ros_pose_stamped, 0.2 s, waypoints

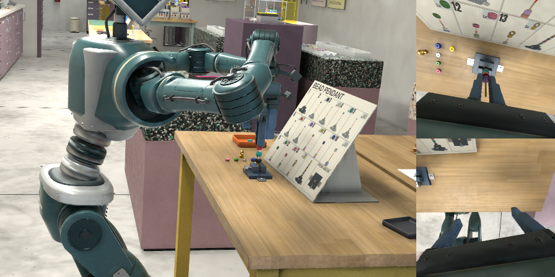R 297 -301 1054, 0 -1 -100, 0 -100 1, 110. L 446 -51 954, 0 0 -100, -22 -98 0, 15. Base. Camera -439 -1637 1383, 40 89 -23, 92 -40 6
right_pose: {position: {x: 0.2972, y: -0.3006, z: 1.0543}, orientation: {x: 1.000, y: 0.000, z: -0.002, w: 0.003}}
right_gripper: {position: 0.1100}
left_pose: {position: {x: 0.4459, y: -0.0508, z: 0.9542}, orientation: {x: 0.994, y: -0.109, z: -0.002, w: 0.001}}
left_gripper: {position: 0.0148}
base: {forward: 0.0000, left: 0.0000, turn_left: 0.000}

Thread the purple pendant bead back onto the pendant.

right_pose: {position: {x: 0.2973, y: -0.3007, z: 1.0543}, orientation: {x: 1.000, y: 0.000, z: -0.002, w: 0.003}}
left_pose: {position: {x: 0.4459, y: -0.0508, z: 0.9523}, orientation: {x: 0.994, y: -0.109, z: -0.003, w: 0.001}}
left_gripper: {position: 0.0099}
base: {forward: 0.0000, left: -0.0001, turn_left: 0.000}
